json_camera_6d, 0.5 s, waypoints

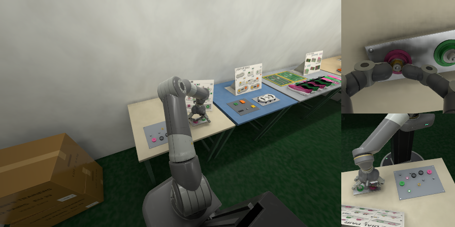R 223 61 1008, 0 72 69, 99 -9 10, 12, tips 0 -20 158, 30 114 166, 0 15 161, -30 113 166. Camera 777, 0 -72 -70
{"arm": {"position": [0.223, 0.061, 1.008], "rotation": [-0.134, -0.689, 0.712, 0.991, -0.091, 0.098], "gripper": 0.012, "thumb": [0.000, -0.020, 0.158], "index": [0.030, 0.114, 0.166], "middle": [0.000, 0.015, 0.161], "ring": [-0.030, 0.113, 0.166]}}

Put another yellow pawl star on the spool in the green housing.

{"arm": {"position": [0.223, 0.061, 1.008], "rotation": [-0.134, -0.689, 0.712, 0.991, -0.091, 0.098], "gripper": 0.024, "thumb": [0.000, -0.025, 0.158], "index": [0.030, 0.122, 0.160], "middle": [0.000, 0.023, 0.161], "ring": [-0.030, 0.122, 0.160]}}
